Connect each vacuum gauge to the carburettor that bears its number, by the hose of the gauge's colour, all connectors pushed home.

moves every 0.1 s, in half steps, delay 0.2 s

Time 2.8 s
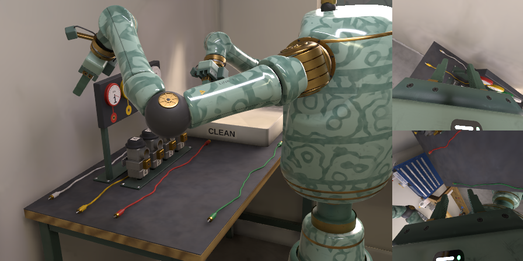C520 R506608582486575436552561560046e564602656 L422580542444576534515469594047e483573468

R504558509528518479500 L499550492498470486500e496492506
R503554516527520482500 L500550491497470488500e496492506
R503554521530520483500 L505556491497468488500e495494509
R503552527531520486500 L509556492497468488500e495492509
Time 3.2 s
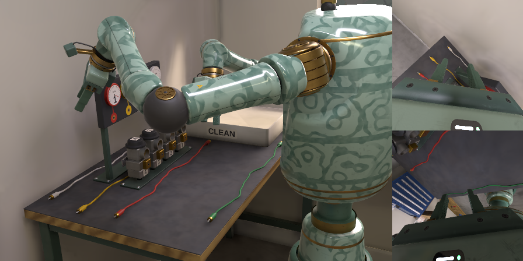C520 R506621583493590456569536562046e559599654 L421592540447583518488471595047e482571470

R502548534530522489500e486476504 L512558493496468486500e495494513
R500544539531522491500e487464510 L514558492495468489500e495494513
R498542546532522493500e485458511 L518560492495470489500e495492513
R498538551531524495500e487460510 L520562491495468489500e495490513
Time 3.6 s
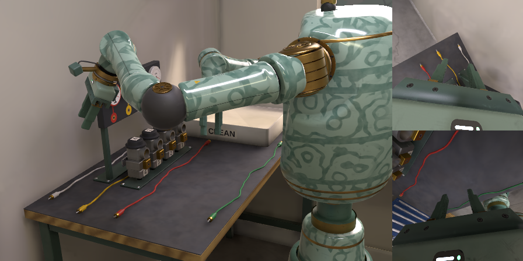C520 R507632590496597478581516556046e556594655 L423604538452587504464476590047e481569473

R500534555531524495500e487460510 L524562490493468490500e492490517
R497530558531524497500e484454509 L528560490492468492500e493490518
R495526563530524500500e486450508 L532562488490468493500e494490520
R496520565531522502500e488448507 L534560487490470493500e493492523
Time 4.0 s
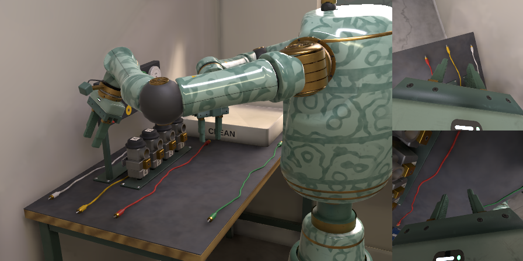C520 R506640601498600501590502543046e553585657 L428618536458590489442483580047e479567476

R496516571532522503500e489452505 L539564485489468494500e492494527
R495512574531524506500e491458504 L543562483489468494500e492494527
R493506575532524508500e490454502 L545560483487470495500e492494532
R494502577532522508500e488450499 L547556482486470497500e493494534
